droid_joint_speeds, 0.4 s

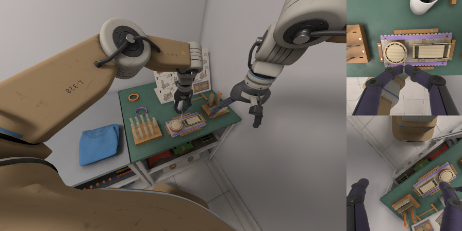R joints 125 3 -111 86 -74 35 82, 399 -94 267, 0 0 -100, 0 100 0, 126, tips 0 -74 146, 0 74 147. L joints 105 -10 -135 50 -61 40 -74, 494 113 132, -1 2 -100, 66 -75 -2, 0, tips 0 7 145, 0 -6 146. Torso joints 522. Base. Head 19 50. Camera 94 25 587, 61 21 -77, 32 -95 0

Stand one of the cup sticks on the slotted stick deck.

[0.00, 0.00, 0.00, 0.00, 0.00, 0.00, 0.00, 0.00, 0.000, 0.000, 0.000, 0.000, 0.000, 0.000, -0.15, -0.01, 0.08, -0.14, -0.09, -0.12, -0.12, 1.00, 0.000, 0.000, 0.000, 0.000, 0.000, 0.000, 0.000, 0.000, 0.000, 0.000, 0.00, 0.00]
